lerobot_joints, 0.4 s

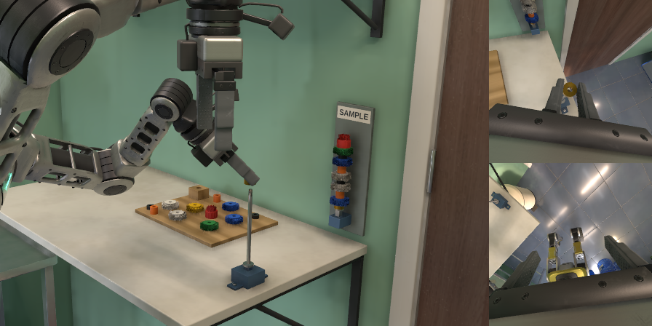R joints 152 25 -120 85 -37 99 -131, 382 -128 1226, 0 0 -100, 0 -100 0, 110. L joints 60 37 -36 119 40 -105 -134, 519 193 1061, 71 -1 -71, -1 -100 0, 23. Torso joints 377. Base. Camera 225 -895 1402, 24 93 -27, 97 -25 3
{"right_j1.pos": 152.4, "right_j2.pos": 24.9, "right_j3.pos": -120.4, "right_j4.pos": 84.6, "right_j5.pos": -36.5, "right_j6.pos": 99.4, "right_j7.pos": -131.4, "right_grip.pos": 100, "left_j1.pos": 60.0, "left_j2.pos": 36.7, "left_j3.pos": -35.8, "left_j4.pos": 118.7, "left_j5.pos": 40.4, "left_j6.pos": -104.6, "left_j7.pos": -133.8, "left_grip.pos": 21, "t1.pos": 377.3, "forward.pos": 0.0, "left.pos": 0.0, "turn_left.pos": 0.0}

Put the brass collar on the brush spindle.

{"right_j1.pos": 152.4, "right_j2.pos": 24.9, "right_j3.pos": -120.4, "right_j4.pos": 84.7, "right_j5.pos": -36.5, "right_j6.pos": 99.4, "right_j7.pos": -131.4, "right_grip.pos": 100, "left_j1.pos": 56.7, "left_j2.pos": 38.0, "left_j3.pos": -36.8, "left_j4.pos": 119.7, "left_j5.pos": 38.6, "left_j6.pos": -101.7, "left_j7.pos": -133.1, "left_grip.pos": 0, "t1.pos": 377.3, "forward.pos": -0.2, "left.pos": -0.1, "turn_left.pos": 0.0}
